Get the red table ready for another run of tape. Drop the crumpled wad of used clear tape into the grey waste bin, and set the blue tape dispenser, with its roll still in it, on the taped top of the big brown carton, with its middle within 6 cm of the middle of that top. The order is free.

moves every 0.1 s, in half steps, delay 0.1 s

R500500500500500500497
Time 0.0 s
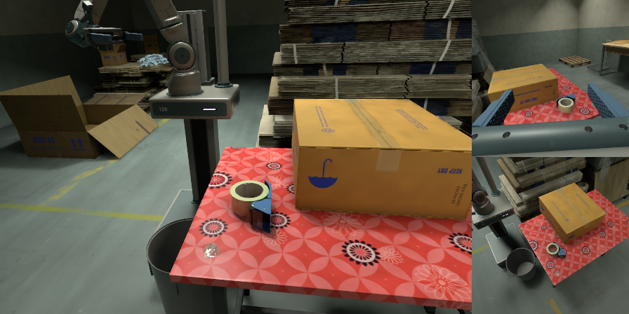C525 R415509481587507451451498413110e410440547

R512506493
R527518484502500502495
R548534473505500508500
R568548463509500515494
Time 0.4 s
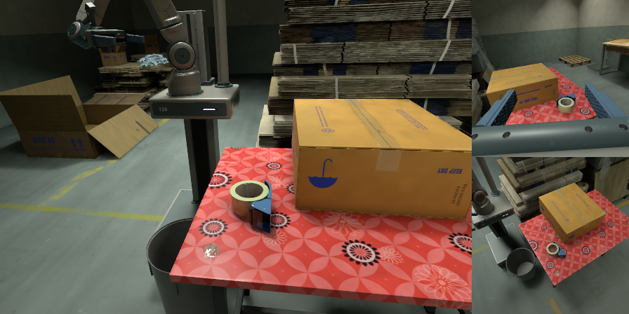C525 R420513478587509451451499413102e411440545

R579556459514500523500
R583560458518500529495
R581560459518500531500
R579560459518500531494
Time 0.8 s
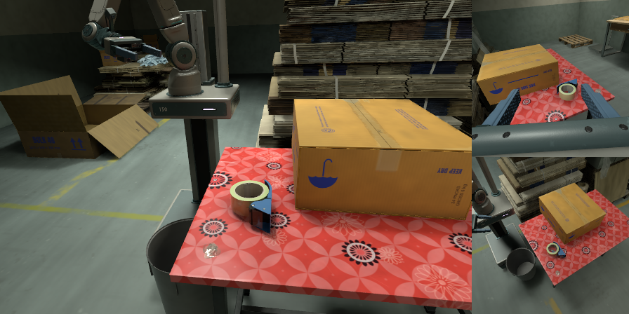C525 R437525469583530453451499413091e418438542

R579560459518502529500
R579560459518502531495
R578560461518504531500
R576558461518506529495
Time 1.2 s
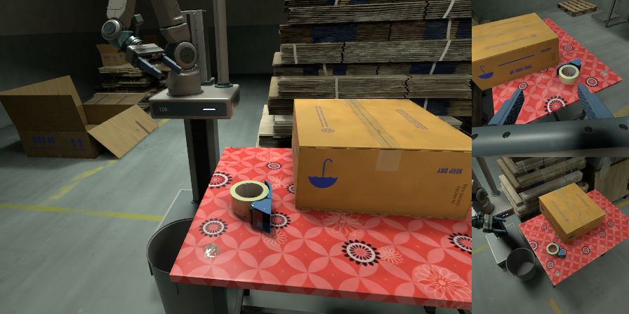C525 R454538461574553458451499413080e424438538

R574556461518512527500
R569554459518518527495
R568554461518522527500
R566554462518522525494
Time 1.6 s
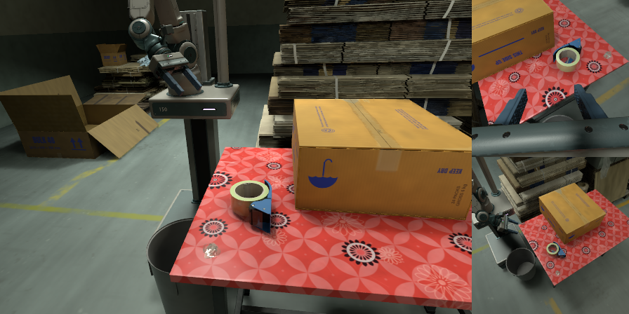C525 R468549452557571459442500419070e428439531

R569556457517524521500e503524432
R573556453513524515496e498534414
R563552460509522509500e523530422
R548540473504516506500e557518450
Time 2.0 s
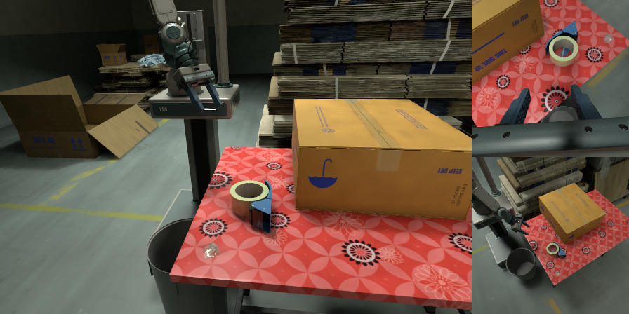C525 R483561443542580458429500429060e430445515

R537528480502512502500e572510473
R533522478498512500500e573508481
R530526476500512500500e573512479
R538534469500514500500e587520476
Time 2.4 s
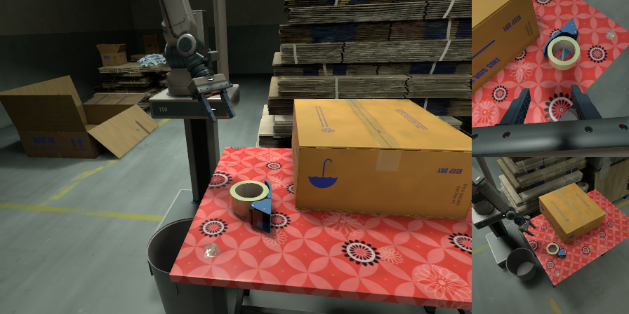C525 R490567439538581455424500436060e444447510

R550542463500518500500e602528473
R557550456498522500500
R561560450498524502500
R563570446498524500500e637568477
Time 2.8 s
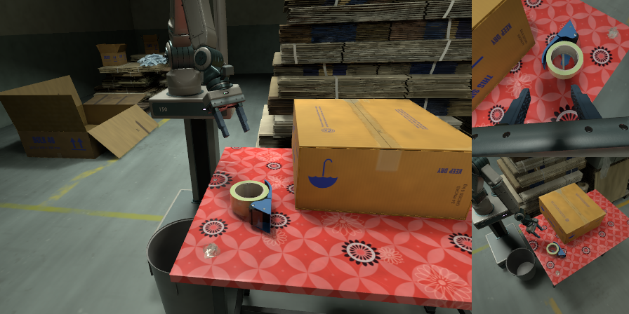C525 R501577430531581450415500447060e467455504

R556574444500520500500e627578478
R547570449500514500500e605578481
R529556460498508500500e569564481
R516540473498504500500e537544484
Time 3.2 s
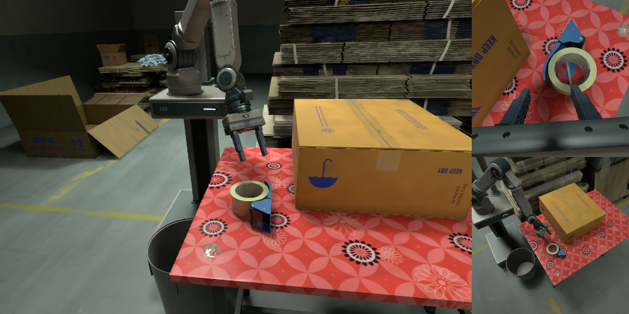C525 R511591420526581447410500456060e487470499

R505520488e513522491
R500506496e504508498
hold
hold
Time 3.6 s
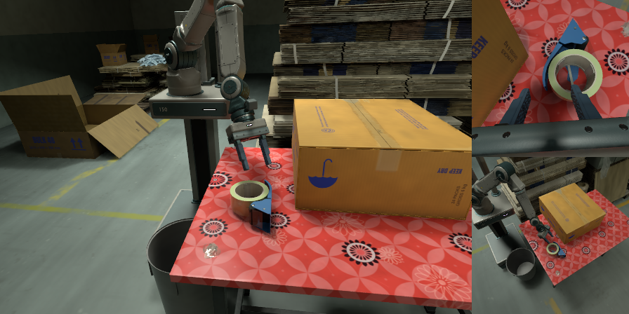C525 R512593418525581447410500457060e489473498

R505512490504500500500
R513528479506498502500
R518546467506498504500
R522556464506498504500
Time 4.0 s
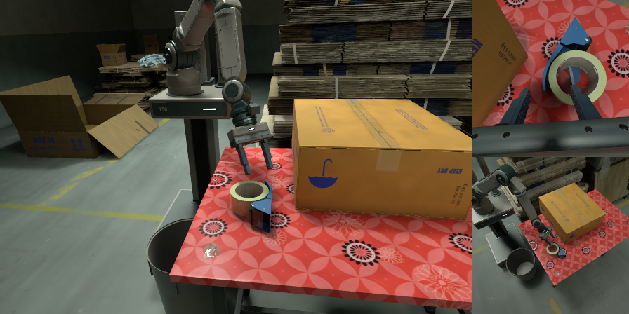C525 R514599414525583450410500456060e487478492

R520554467
R512544473
R509534481
R507524487
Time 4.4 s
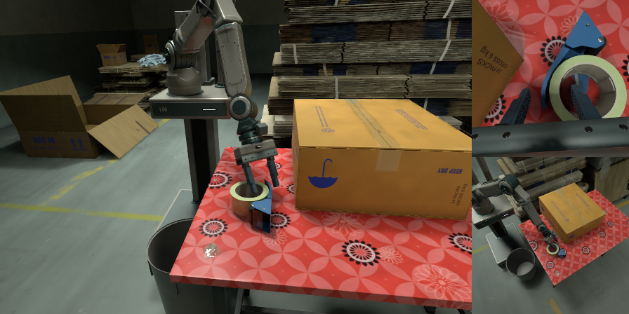C525 R517608408524584451410500456060e486488485

R503514492
hold
hold
R500498500500500500460
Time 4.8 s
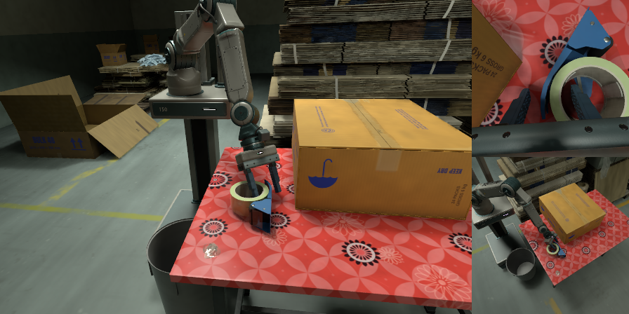C525 R518610407524584451410500455060e487490484

R500500500500500500460
R500500500500500500460
R500500500500500498469
hold
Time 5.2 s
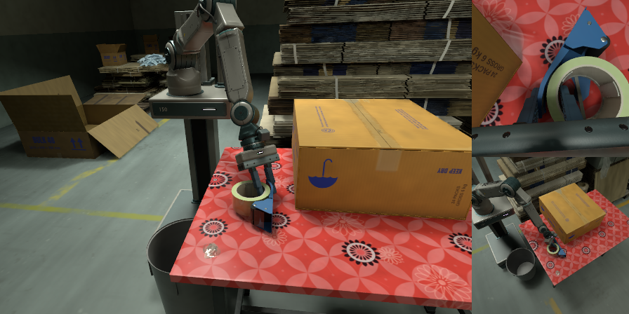C525 R518610407524584451410500455028e486490484

R500500500500500500500
hold
hold
hold
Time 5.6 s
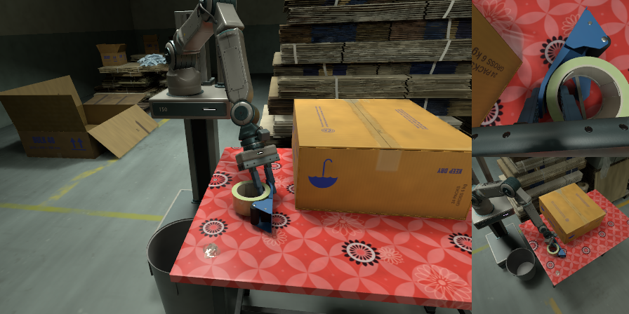C525 R518610407524584451410500456027e486490484

hold
hold
hold
hold
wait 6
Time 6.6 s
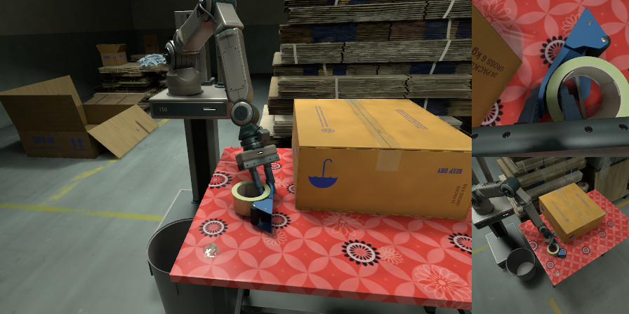C525 R518610407524584451410500456027e486490484

hold
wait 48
R498476500
R498450500
R498414502
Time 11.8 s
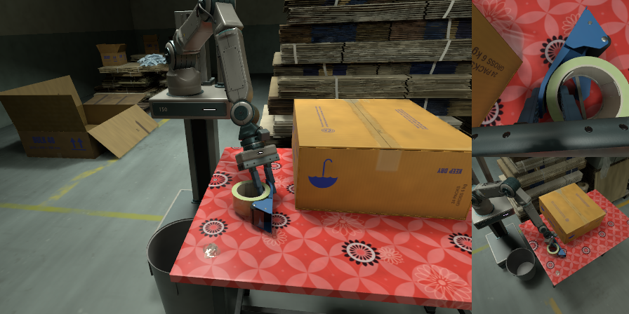C525 R518607407525584452410501456027e483486484

R501396508
R505384516500498500500
R509382521500496500500
R518384529
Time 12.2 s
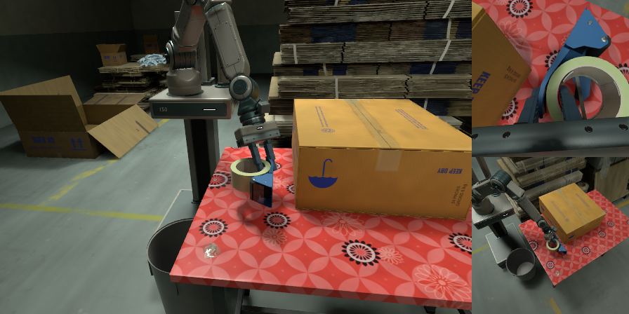C525 R518587410525584452411501455027e471471489

R528388536500496500500
R543396543500496500500
R553402547500496500500e491452549
R565412550500496500500
